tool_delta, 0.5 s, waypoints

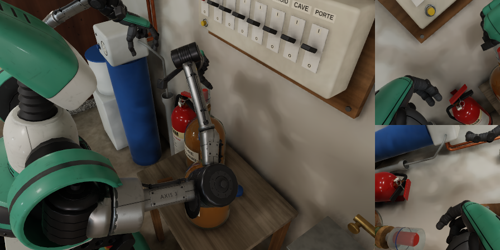R 32 515 784, 53 82 22, -37 -1 93, 36, tips 15 12 124, 15 82 125, 6 44 71, -10 41 61, -22 40 55. L -171 447 888, -1 100 0, -85 -1 -53, 60, tips 15 -9 124, 24 -84 125, 6 -85 125, -10 -40 66, -21 -39 59. Base. Camera 935, -3 67 74, 100 5 0

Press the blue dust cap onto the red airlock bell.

R472431518494512489504t500497500i500502500m500499503r500500504l501500504 L500500500500500500501t500500500i500501500m500500500r500500500l501500500 B500500500
